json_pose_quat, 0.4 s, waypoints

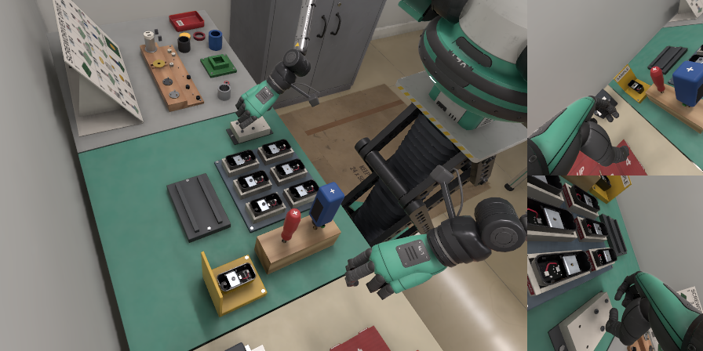R 412 -303 842, 19 -34 -92, 90 44 3, 6, tips 17 31 107, 18 62 107, 7 43 74, -10 40 66, -21 39 60. L 439 246 1001, -1 -3 -100, -97 26 0, 54, tips 15 -12 124, 23 -81 125, 6 -81 126, -10 -40 66, -21 -40 59. Base. Camera 775 337 1584, -35 -49 -80, -89 45 11
{"right": {"position": [0.412, -0.303, 0.842], "rotation": [0.175, 0.521, 0.830, -0.093], "gripper": 0.006, "thumb": [0.017, 0.031, 0.107], "index": [0.018, 0.062, 0.107], "middle": [0.007, 0.043, 0.074], "ring": [-0.010, 0.040, 0.066], "little": [-0.021, 0.039, 0.060]}, "left": {"position": [0.439, 0.246, 1.001], "rotation": [0.012, 0.607, -0.794, 0.007], "gripper": 0.054, "thumb": [0.015, -0.012, 0.124], "index": [0.023, -0.081, 0.125], "middle": [0.006, -0.081, 0.126], "ring": [-0.010, -0.040, 0.066], "little": [-0.021, -0.040, 0.059]}, "base": [0.000, 0.000, 0.000]}

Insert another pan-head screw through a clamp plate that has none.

{"right": {"position": [0.396, -0.339, 0.830], "rotation": [0.179, 0.521, 0.828, -0.102], "thumb": [0.017, 0.031, 0.106], "middle": [0.007, 0.044, 0.074], "little": [-0.021, 0.039, 0.059]}, "left": {"little": [-0.021, -0.040, 0.060]}}
